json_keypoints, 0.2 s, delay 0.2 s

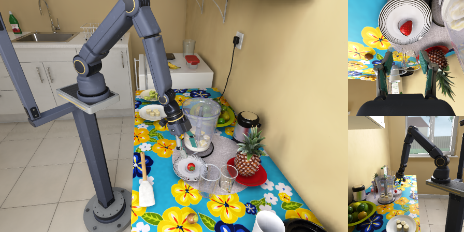R 551 89 118, 45 7 -89, 4 99 10, 58. Camera 829 -411 640, -49 68 -55, 80 60 3
{"arm": {"points": [497.2, 80.1, 224.9, 549.6, 49.8, 114.2, 553.1, 127.3, 122.1]}}

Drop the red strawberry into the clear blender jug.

{"arm": {"points": [490.6, 81.1, 208.4, 542.8, 50.7, 97.6, 546.8, 128.2, 105.7]}}
